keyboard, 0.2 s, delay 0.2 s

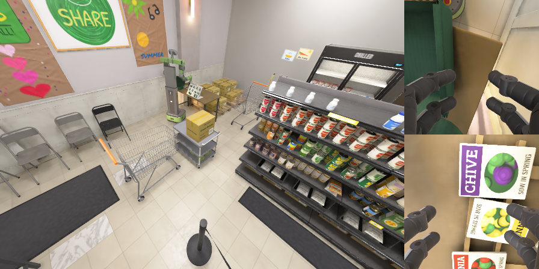R -240 1367 3648, 0 100 0, -82 0 58, 82, tips 18 -49 147, 18 49 147, -18 49 147, -18 -49 147. L -716 1339 3739, 0 100 0, -88 0 48, 37, tips 18 27 146, 18 -27 146, -18 -26 146, -18 27 146. Base. Camera 1438, 3 64 77, 100 -5 0

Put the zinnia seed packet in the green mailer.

R> d19 f1 w29 e1 z15 thumb 0 -3 0 index 0 3 0 middle 0 2 0 ring 0 -3 0
